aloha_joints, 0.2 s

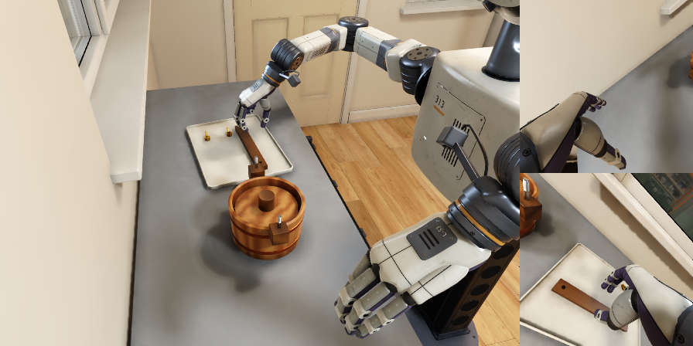R joints 68 85 -65 122 69 -62 36, 487 -360 103, 0 0 -100, 99 10 0, 40, tips 15 19 125, 24 74 126, 6 74 125, -10 41 66, -22 39 60. L joints 122 80 -89 118 -93 87 -142, 461 360 283, 0 0 -100, -100 0 0, 96, tips 15 12 123, 21 -106 124, 4 -106 125, -13 -107 122, -28 -104 102. Torso joints 611. Camera 670 584 694, -16 -76 -63, -98 21 0
[2.128, 1.399, -1.548, 2.064, -1.615, 1.521, -2.475, 1.00, 0.015, 0.012, 0.123, 0.021, -0.106, 0.124, 0.004, -0.106, 0.125, -0.013, -0.107, 0.122, -0.028, -0.104, 0.102, 1.182, 1.481, -1.140, 2.137, 1.201, -1.084, 0.626, 0.42, 0.015, 0.019, 0.125, 0.024, 0.074, 0.126, 0.006, 0.074, 0.125, -0.010, 0.041, 0.066, -0.022, 0.039, 0.060, 0.611]

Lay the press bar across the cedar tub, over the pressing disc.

[2.128, 1.399, -1.548, 2.064, -1.615, 1.521, -2.475, 1.00, 0.015, 0.012, 0.123, 0.021, -0.106, 0.124, 0.004, -0.106, 0.125, -0.013, -0.107, 0.122, -0.028, -0.104, 0.102, 1.107, 1.491, -1.185, 2.081, 1.158, -0.962, 0.587, 0.43, 0.015, 0.018, 0.125, 0.024, 0.075, 0.126, 0.006, 0.074, 0.125, -0.010, 0.041, 0.066, -0.021, 0.039, 0.060, 0.611]
